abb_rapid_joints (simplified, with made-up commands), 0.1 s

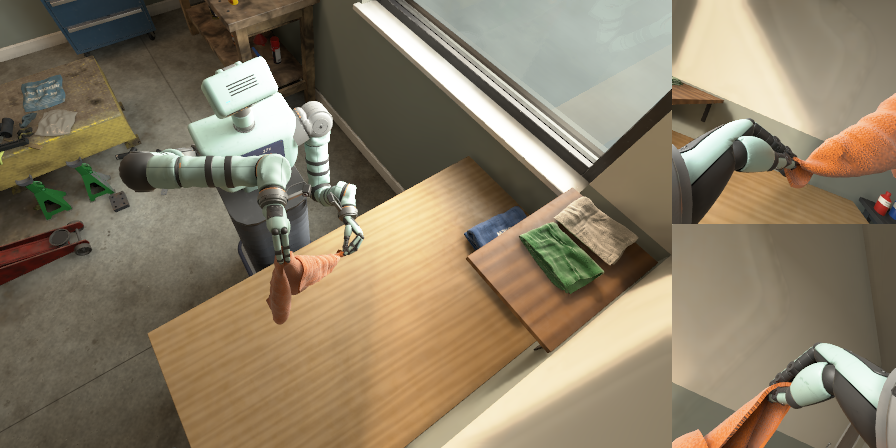R joints 143 49 -101 94 88 -104 128, 557 -104 641, 69 -26 -68, 62 -27 74, 0, tips 12 30 106, 19 40 105, 4 41 106. L joints 20 -6 0 131 35 -74 79, 499 93 350, 52 -82 -25, -85 -48 -20, 0, tips 14 -41 104, 18 -46 107, 3 -37 104. Torso joints 303. Base. Camera 864 -174 1342, -41 26 -88, 49 87 3
T_ROB_R: MoveAbsJ [142.7,48.8,-101.5,94.3,87.9,-104.3,127.7], v10, fine, tool0;
T_ROB_R: g_MoveTo 0.0;
T_ROB_R: Set_thumb [12.4,30.0,105.8];
T_ROB_R: Set_index [18.8,40.4,105.0];
T_ROB_R: Set_middle [4.4,40.8,105.8];
T_ROB_L: MoveAbsJ [20.1,-6.3,-0.4,131.1,35.5,-74.2,79.3], v10, fine, tool0;
T_ROB_L: g_MoveTo 0.0;
T_ROB_L: Set_thumb [13.6,-40.7,104.3];
T_ROB_L: Set_index [18.4,-46.0,106.6];
T_ROB_L: Set_middle [2.6,-37.4,103.6];
Set_torso [303.4];
Set_base [0.0,0.0,0.0];

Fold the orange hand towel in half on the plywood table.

T_ROB_R: MoveAbsJ [142.8,48.3,-101.8,94.0,88.2,-105.0,128.0], v20, fine, tool0;
T_ROB_R: g_MoveTo 0.1;
T_ROB_R: Set_thumb [15.4,56.5,94.8];
T_ROB_R: Set_index [15.2,25.1,97.5];
T_ROB_R: Set_middle [4.4,32.7,101.5];
T_ROB_L: MoveAbsJ [20.2,-6.4,-0.7,131.0,34.9,-74.2,80.2], v20, fine, tool0;
T_ROB_L: Set_thumb [16.6,-68.8,89.7];
T_ROB_L: Set_index [15.6,-22.4,95.2];
T_ROB_L: Set_middle [3.8,-32.6,100.3];
Set_base [0.0,0.1,0.0];
